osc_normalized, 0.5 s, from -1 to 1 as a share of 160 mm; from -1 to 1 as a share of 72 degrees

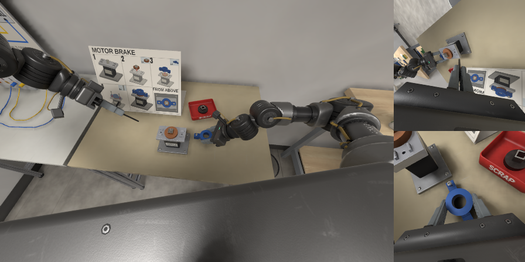R 428 -102 886, 34 55 -77, 85 -52 0, 56. L 466 214 1078, -9 -60 -80, 74 49 -45, 5. Base. Head -8 59. Camera 117 -10 1466, 51 -8 -86, -15 -99 0

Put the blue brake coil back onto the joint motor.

[-0.007, 0.017, 0.183, 0.000, 0.000, 0.000, 0.16, 0.000, 0.000, 0.000, 0.000, 0.000, 0.000, 1.00, 0.000, 0.000, 0.000, 0.000, 0.000]
